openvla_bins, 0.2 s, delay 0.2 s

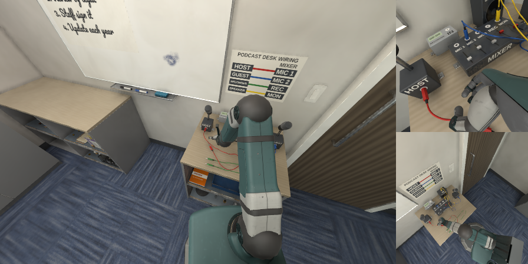R 103 42 952, -63 3 77, 77 4 63, 12, tips 17 28 106, 17 66 108, 6 43 74. Base. Camera 790, 0 -68 -74

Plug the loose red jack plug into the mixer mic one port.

134 135 120 133 130 99 32 128 128 128 128 128 128 128 128 128 128 128 128
